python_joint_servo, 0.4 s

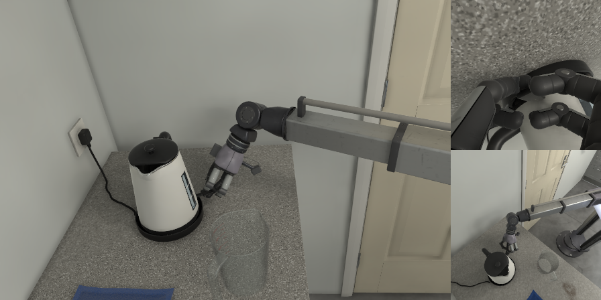R joints -17 210 215 33 -71 -123, 957 409 938, 17 58 -79, -73 62 30, 0, tips 0 0 147, 18 11 109, -18 11 108, -18 -11 108. Torso joints 804. Camera 310 808 1603, 66 -48 -57, -64 -76 -11
arm.servo_j([-0.298, 0.210, 0.215, 0.569, -1.232, -2.143])
arm.gripper.move(0.000)
arm.move_thumb(0.000, 0.000, 0.147)
arm.move_index(0.018, 0.011, 0.109)
arm.move_middle(-0.018, 0.011, 0.108)
arm.move_ring(-0.018, -0.011, 0.108)
torso.move(0.804)

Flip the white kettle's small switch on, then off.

arm.servo_j([-0.265, 0.200, 0.205, 0.595, -1.249, -2.173])
torso.move(0.805)
